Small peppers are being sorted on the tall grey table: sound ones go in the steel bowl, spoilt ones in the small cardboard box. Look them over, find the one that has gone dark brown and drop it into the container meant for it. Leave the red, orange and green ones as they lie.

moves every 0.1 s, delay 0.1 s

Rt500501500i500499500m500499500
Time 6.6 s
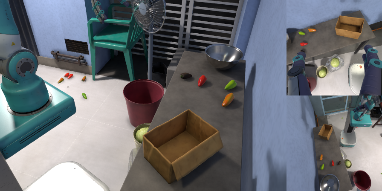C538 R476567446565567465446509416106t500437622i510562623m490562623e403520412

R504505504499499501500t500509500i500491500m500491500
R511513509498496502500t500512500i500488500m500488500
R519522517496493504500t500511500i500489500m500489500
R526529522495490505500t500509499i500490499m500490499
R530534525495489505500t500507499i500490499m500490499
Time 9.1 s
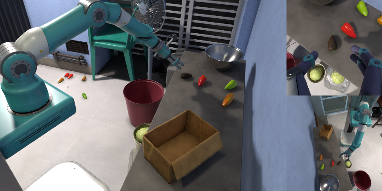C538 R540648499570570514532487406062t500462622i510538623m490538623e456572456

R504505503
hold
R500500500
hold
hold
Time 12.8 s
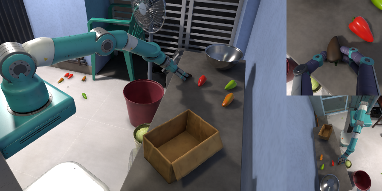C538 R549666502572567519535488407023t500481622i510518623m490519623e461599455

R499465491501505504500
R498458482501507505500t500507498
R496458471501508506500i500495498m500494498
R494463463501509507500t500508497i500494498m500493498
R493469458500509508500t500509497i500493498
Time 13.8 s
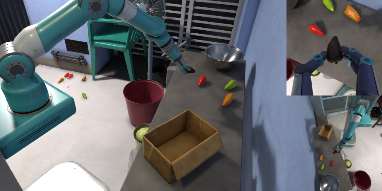C538 R544637468560580504511496401022t500481622i510517623m490519623e460560442

R493490449500510506500
R493492449500510506500
R492494449500509506500
R492495448500509505500
R492496448501509505500
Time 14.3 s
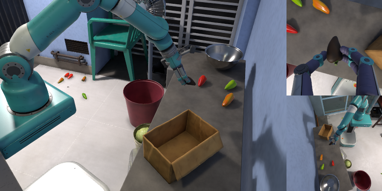C538 R540632442551586495495497400022t500481622i510517623m490519623e458549429

R493497449501509505500
R493499449501509505500
R493499449500510504500
R492500448500510504500
R492500448501509504500
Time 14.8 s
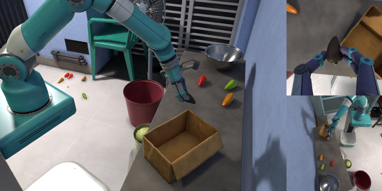C538 R536632417544589490481498402022t500481622i510517623m490519623e457545417

R492502448501509504500
R493503449501509503500
R494504455501508503500
R494504462501506503500
R495504470501505502500
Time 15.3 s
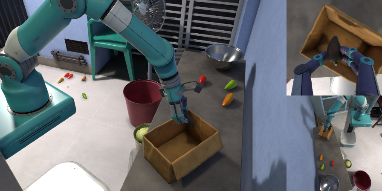C538 R532633391536592486466499406022t500481622i510517623m490519623e457545405

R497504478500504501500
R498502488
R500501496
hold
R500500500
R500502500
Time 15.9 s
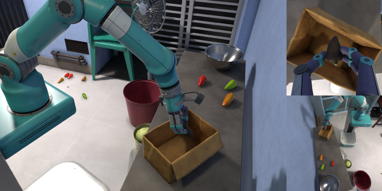C538 R531634381534593484461499408022t500481622i510517623m490519623e457546400

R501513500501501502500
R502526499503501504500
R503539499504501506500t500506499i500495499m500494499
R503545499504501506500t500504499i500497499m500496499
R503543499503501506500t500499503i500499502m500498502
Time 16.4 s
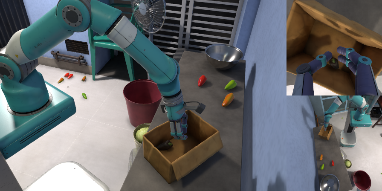C538 R531644381529595487459500409008t500489619i510511621m490512622e462553399

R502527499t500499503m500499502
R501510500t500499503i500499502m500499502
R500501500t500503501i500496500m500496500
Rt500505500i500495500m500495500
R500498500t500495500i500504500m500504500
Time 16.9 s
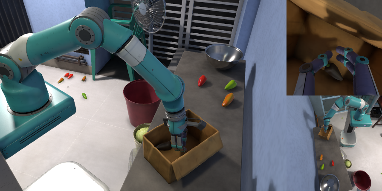C538 R532656381523597490459500409005t500490622i510509623m490510623e467562397

R500488500t500485500i500514500m500514500
R500476500t500477500i500523500m500523500
R500462500t500473500i500528500m500527500
R500452500t500478500i500523500m500523500
R500447501
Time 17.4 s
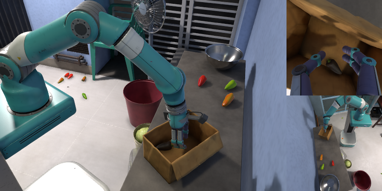C538 R532647381524597489459500409039t500472623i510526623m490526624e464557398

R500448501500500500500
R500456500500500499500
R500467500
R500482500
R500494500
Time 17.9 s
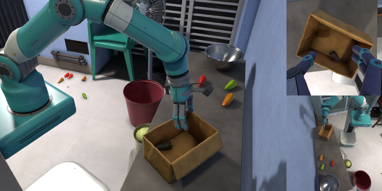C538 R532623381525596489459501409068t500458623i510540623m490540623e457546399

hold
hold
hold
hold
hold
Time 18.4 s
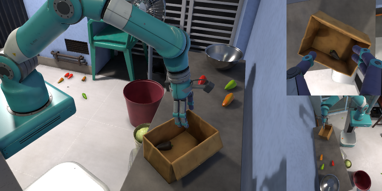C538 R532621381525596489459501409068t500458623i510540623m490541623e457546399

hold
hold
hold
hold
hold
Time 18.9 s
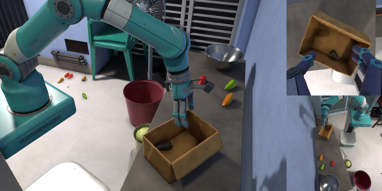C538 R532622381525596489459501409068t500458623i510540623m490541623e457546399

done
